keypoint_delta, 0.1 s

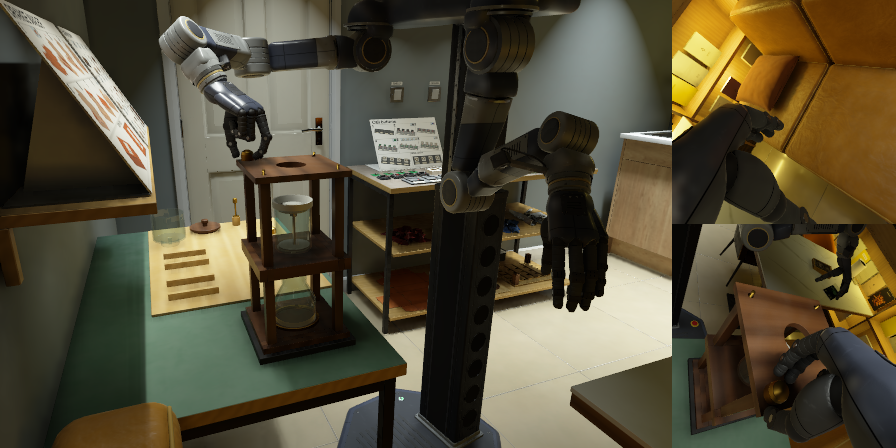R -177 162 945, 0 100 -1, 96 -1 -29, 33, tips 15 23 125, 23 71 126, 6 71 125, -10 40 66, -21 39 59. L 332 310 654, 0 100 0, 21 0 98, 96, tips 15 12 123, 21 -106 124, 4 -106 125, -13 -107 122, -28 -104 102. Base. Camera 547, 0 32 95, 100 0 0

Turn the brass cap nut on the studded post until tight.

R501500500493500497504501504t500500500r500500499l500500500 L500500500 B500500500
